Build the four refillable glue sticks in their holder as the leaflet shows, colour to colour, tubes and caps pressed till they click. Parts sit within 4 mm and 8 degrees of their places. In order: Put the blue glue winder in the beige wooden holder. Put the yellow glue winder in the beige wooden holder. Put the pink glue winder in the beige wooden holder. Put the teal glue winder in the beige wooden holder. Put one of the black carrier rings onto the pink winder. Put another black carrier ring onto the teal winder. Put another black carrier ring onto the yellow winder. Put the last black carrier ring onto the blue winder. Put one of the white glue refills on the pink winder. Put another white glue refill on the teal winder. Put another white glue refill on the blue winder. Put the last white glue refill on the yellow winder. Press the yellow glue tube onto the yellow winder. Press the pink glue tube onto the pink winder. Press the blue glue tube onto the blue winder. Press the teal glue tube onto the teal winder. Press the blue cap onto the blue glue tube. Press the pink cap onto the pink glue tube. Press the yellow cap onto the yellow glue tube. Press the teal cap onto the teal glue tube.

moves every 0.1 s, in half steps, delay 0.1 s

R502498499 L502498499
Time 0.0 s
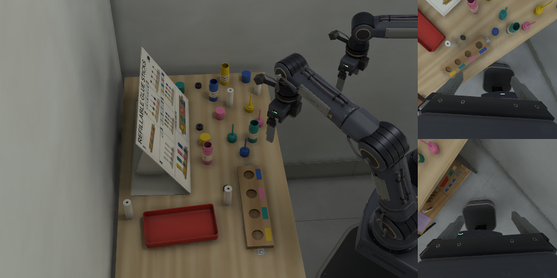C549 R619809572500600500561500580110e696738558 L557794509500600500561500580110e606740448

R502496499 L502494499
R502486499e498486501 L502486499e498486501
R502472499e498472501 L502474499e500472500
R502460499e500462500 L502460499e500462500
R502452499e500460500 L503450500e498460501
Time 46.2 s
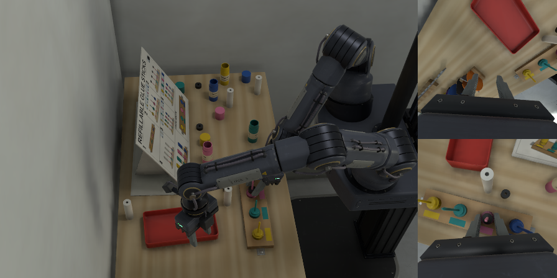C549 R538847490461591483460500592037e591724519 L498814428509599491569500573042e567732441

R501494502
R501470502
R501444502
R498422510
R491410521500500497500e481442589
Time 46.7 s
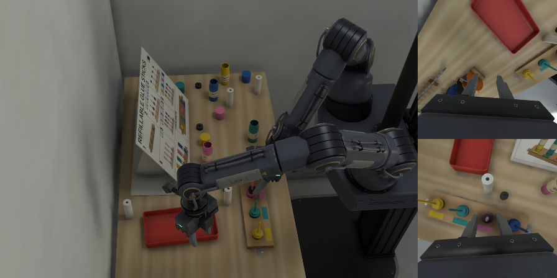C549 R537841490461591483460500592041e592720523 L498814428509599491569500573042e567732441

R478428545503502492500e459456600
R463456568504504489500e447474595
R457480582505506488500e442490589
R455496589504506486500e441502582
R453504587504506486500e444510574
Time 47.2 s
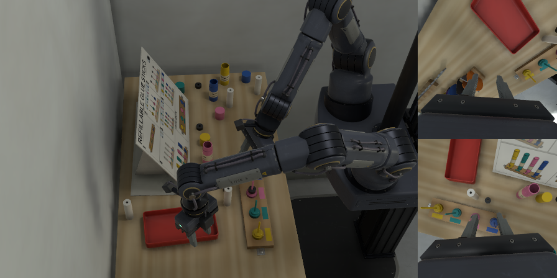C549 R530825503468594487462500593041e582709548 L498814428509599491569500573042e567732441

R452504588505506485500
R455504589505504485500
R453504590504504486500
R453504590505506488500
R453504587505506488500
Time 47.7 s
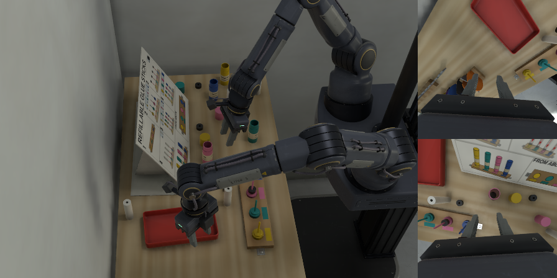C549 R516827527481598492467501594041e569713568 L498814428509599491569500573042e567732441

R453506587505506485500
R453506587505506485500
R453508587505504488500
R458510583504504489500
R466512568504504489500
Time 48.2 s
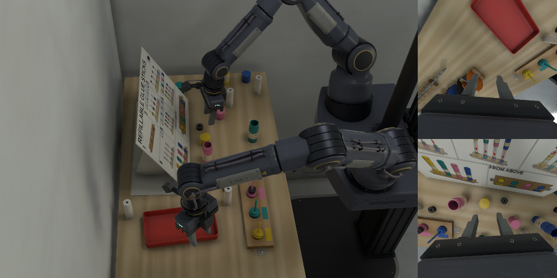C549 R503829551494600497472501596041e561720581 L498814428509599491569500573042e567731441

R476512549503504492500
R485510529
R493508516
R498504507
R501502502502500499500
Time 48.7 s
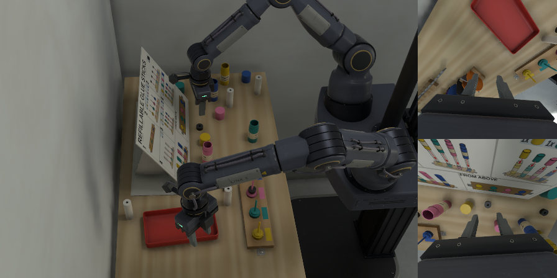C549 R496832563500600499474500597041e556726585 L498814428509599491569500573042e567731441

hold
hold
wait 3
R502498499
hold
hold
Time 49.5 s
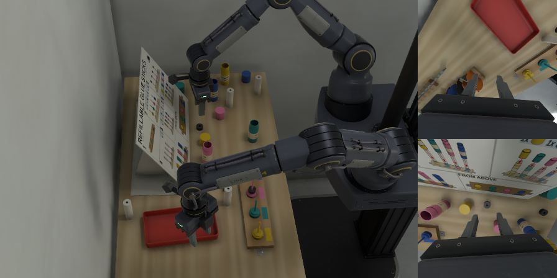C549 R496832563500600500474500597041e555726584 L498814428509599491569500573042e567731441

hold
R503534500
R503570500
R503588500
R502586499
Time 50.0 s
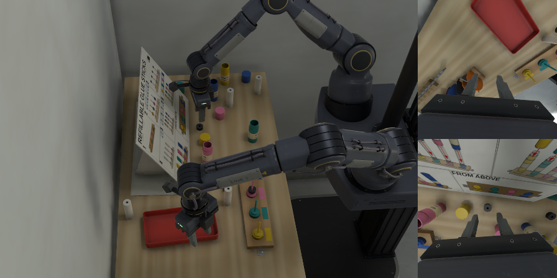C549 R496842563501600500474500597041e552730583 L498814428509599491569500573042e567731441

R501570502
R501544502
R503520500
hold
hold
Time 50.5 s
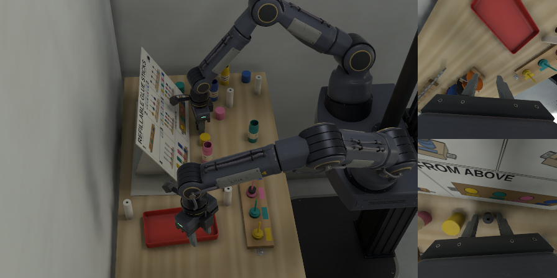C549 R496856563500600500474500597041e546739581 L498814428509599491569500573042e567731441

R501498502498500501460
R501498502498500501460
R503498500500500500460
R503498500
R501500502500500500464
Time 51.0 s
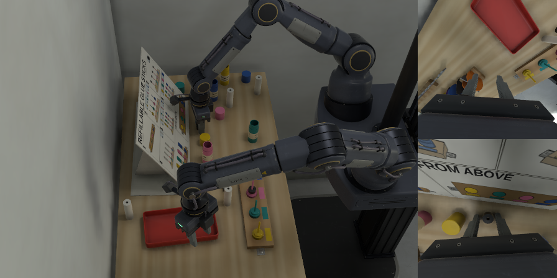C549 R496856563500600500474500597029e546739582 L498814428509599491569500573042e567731441

hold
R503494500
R503472497
R506444492
R515422474
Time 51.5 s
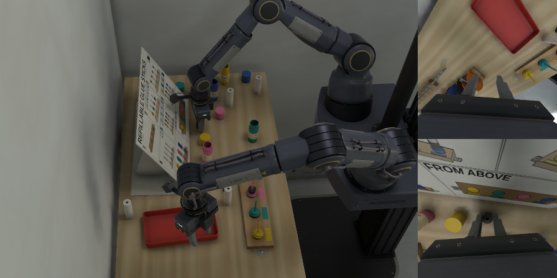C549 R497852562500600500474500597023e547738582 L498814428509599491569500573042e567731441

R522416458
R530422440
R536436428
R541452418
R542462414
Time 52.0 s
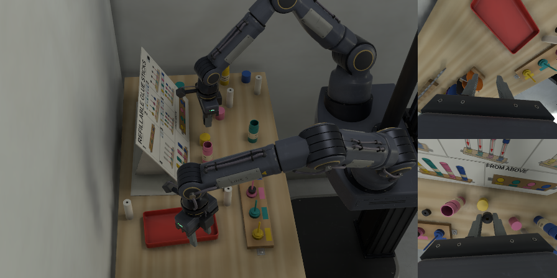C549 R504832547500600500474500597023e556724577 L498814428509599491569500573042e567731441

R544470410
R546478409
R546484409
R546488406
R544488407
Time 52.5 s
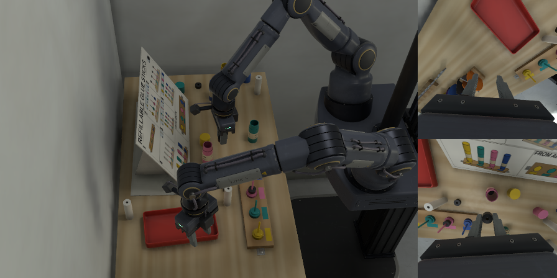C549 R516826522500600500474500597023e562719564 L498814428509599491569500573042e567731441

R544488410
R547490410
R547492407
R546494409
R544496407
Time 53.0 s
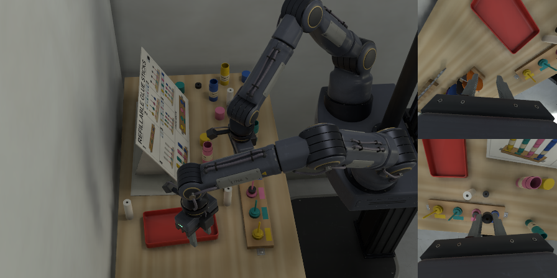C549 R528824496500600500474500597023e567720549 L498814428509599491569500573042e567731441

R543500411
R542506414
R535512433
R525518452
R515516474
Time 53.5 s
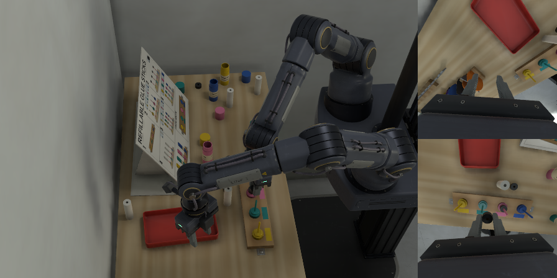C549 R538826474500600500474500597023e572725533 L498814428509599491569500573042e567731441

R508514488
R503510497
R503506500
hold
R503500503
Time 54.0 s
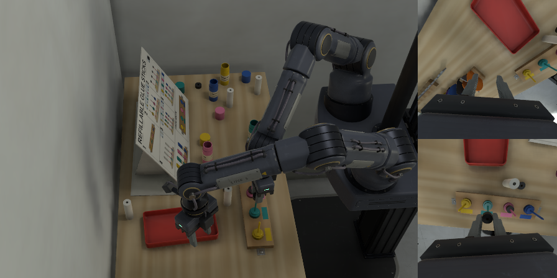C549 R540829471500600500474500597023e572728530 L498814428509599491569500573042e567731441

hold
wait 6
R501510504
R502522506e487514498
R501532504
R500538503
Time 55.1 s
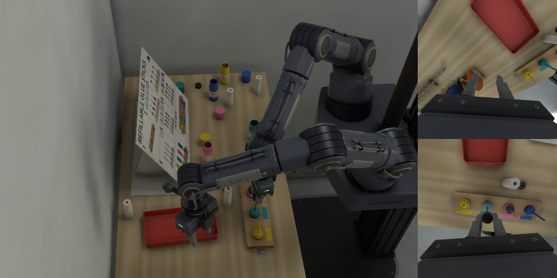C549 R540832472500600500474500597023e571729529 L498814428509599491569500573042e567732441

R501556502
R501570502
R501556502
R503528503500500500518
R503510503
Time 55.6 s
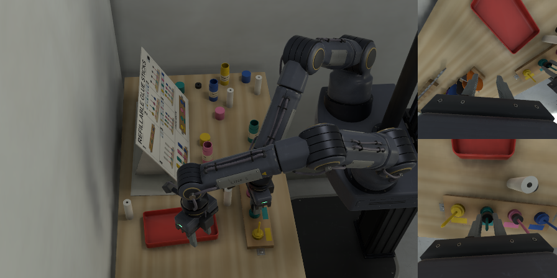C549 R539847472500600500474500597023e568737525 L498814428509599491569500573042e567732441

hold
hold
hold
hold
R501492502
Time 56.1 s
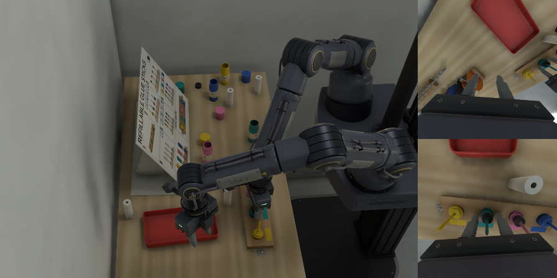C549 R539848472501600500474500597041e567738525 L498814428509599491569500573042e567732441

R501468502
R503438503
R500414513
R495408528500502500500 L504498507
R484428555500506500500 L510504531499500498500
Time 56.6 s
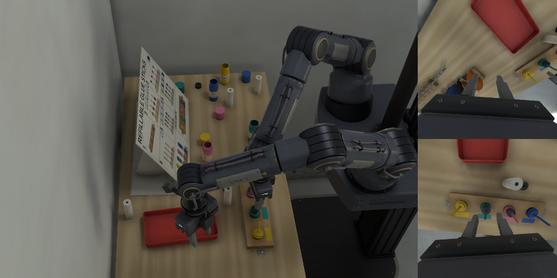C549 R539834473500600500474500597041e569731529 L498814428509599491569500573042e567731441

R475456585500508500500 L520510557497500497500
R471482601500508500500 L525514581497500497500
R470496604500506500500 L531516595496500495500
R470502607500508500500 L534518602495500497500
R470500604500508500500 L534516602495500497500
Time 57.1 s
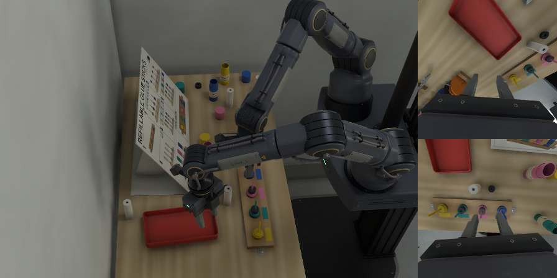C549 R532826497500600499481501598041e569720545 L504818447512599488569500573042e567727447

R472500603501508502500 L533516601496500495500
R470502604501508502500 L533518601
R470502604500508500500 L533520601497500497500
R469500603502508499500 L532520599496500495500e483508541
R469500603502508499500 L530522598496500495500e479512544
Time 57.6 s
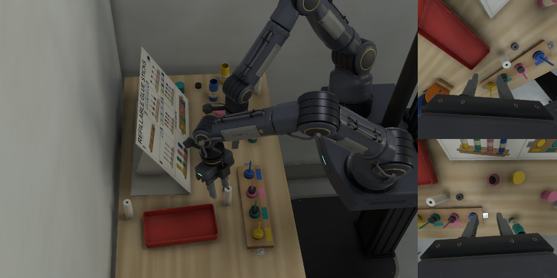C549 R523827525500600500489500599041e567715562 L512824475515598485569501573042e566724459

R470500604500508500500 L532524593499500496500
R472500603500506500500 L525524576499500496500
R471500601501506502500 L518522555
R469502603501508502500 L513518534499500498500
R471502601500508500500 L510512518
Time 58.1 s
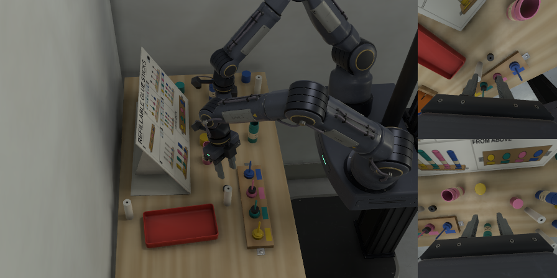C549 R514827553500600500495500600041e566715578 L518830495519597482569500573042e561727470

R470500604500508500500 L504506507
R472500600500508500500
R471500601501508502500
R471502601501508502500
R471502601500508500500
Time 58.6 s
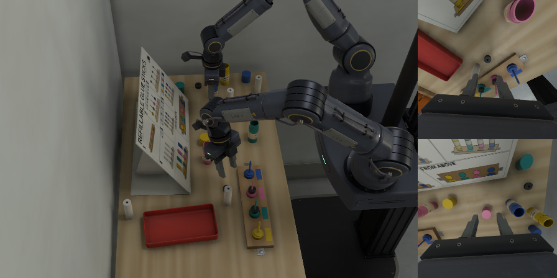C549 R506828581500600500503500600041e565718591 L519831497519597482569500573042e561728472

R469504603500508500500
R469506600501508502500
R472508597503508500500
R478508579500506500500
R484510558500504500500
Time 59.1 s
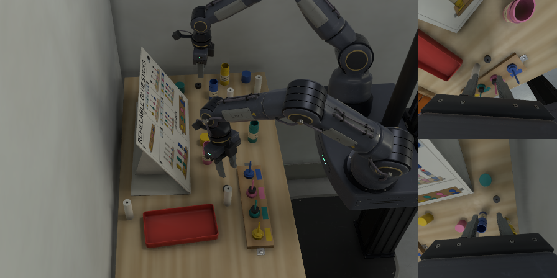C549 R497830609500600500510500599041e561725601 L519831497519597482569500573042e561728472

R490510537
R496508517501502502500
R500504506
hold
hold
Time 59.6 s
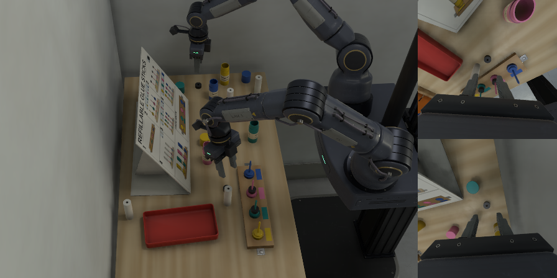C549 R495832616500600500512500599041e559729605 L519831497519597482569500573042e561728472

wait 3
R502498496 L505500496
R500498494 L503500495
R502498496
hold
hold
L502534499
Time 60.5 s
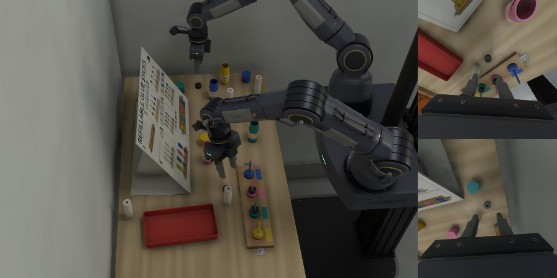C549 R495832616500600500512500599041e559729605 L519832496519597482569500573042e561728472

L502570499
R502498499 L500588497
L500586497
L503568497
L503544500
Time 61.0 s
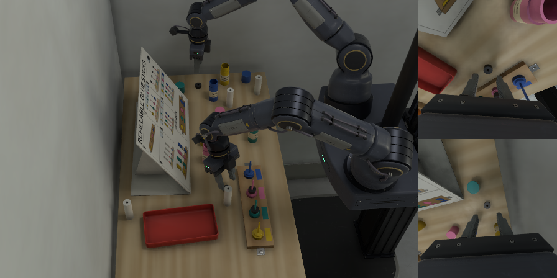C549 R494832616500600500512500599041e559729605 L519849496519596482569500573042e554738474

L502522499
L502506499
hold
L503498500500500500460
L502498499500500500460
L502498499500500500460
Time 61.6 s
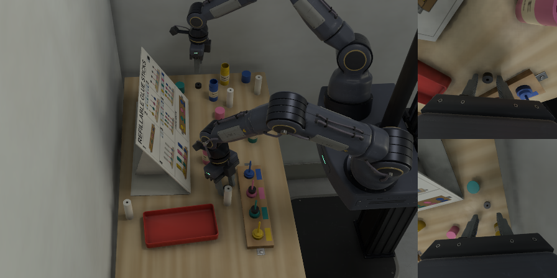C549 R495832616500600500512500599041e559729605 L519855496519596482569500573042e552742476

hold
L502498499501500502464
hold
L502494499
L502470499
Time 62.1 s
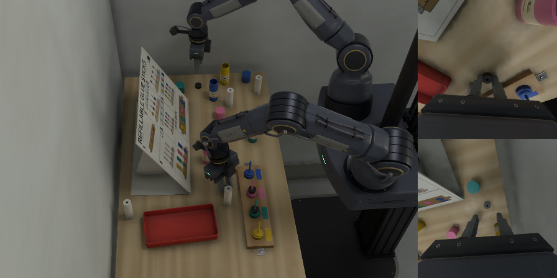C549 R495832616500600500512500599041e559729605 L519855496519597483569500573022e552741475

L504440499
L503414497
L506402492499498498500
L515402474499492498500
L525418452500486500500
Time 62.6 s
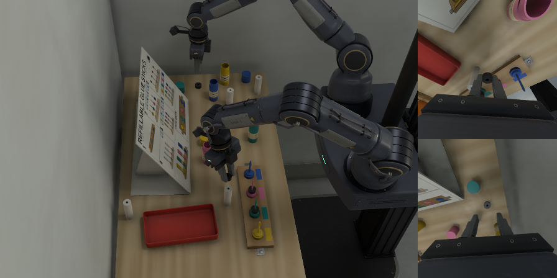C549 R495832616500600500512500599041e559729605 L520835495519597483568500574022e559731472

L537448429500478500500
L547472413499472498500
L550488405500472497500
L550492405500472500500
L549494406500470500500
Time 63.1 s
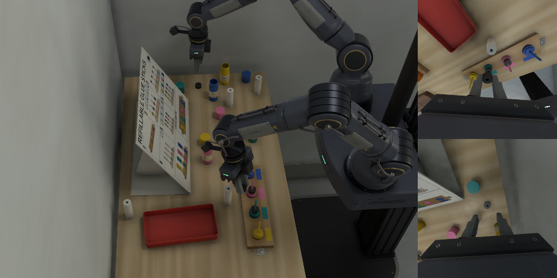C549 R495832616500600500512500599041e559729605 L530825473523597487550500587022e571718459

L545498411500472500500
L540506427500476500500
L530512446500482500500
L518512466499490498500
L510512484500496500500
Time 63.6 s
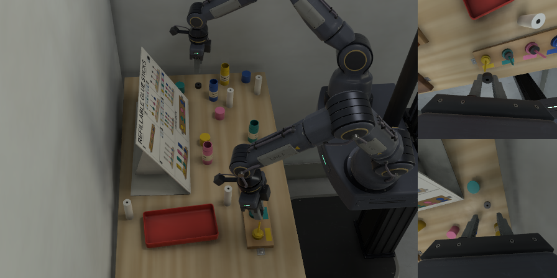C549 R495832616500600500512500599041e559729605 L541827454525597493529500596022e581714449

L505510493
L503506497
L502502499
hold
hold
hold
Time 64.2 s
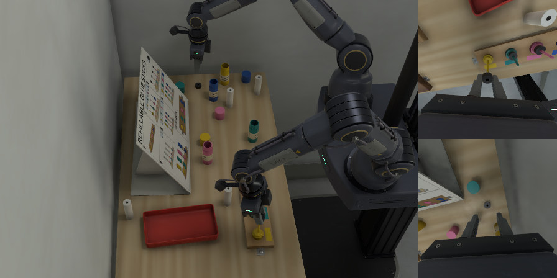C549 R495832616500600500512500599041e559729605 L541829452525597493528500596022e580715448

L501512502
R502504499 L501526502
R502534499 L503534500
R504566499 L503538500
R503584500 L503556500
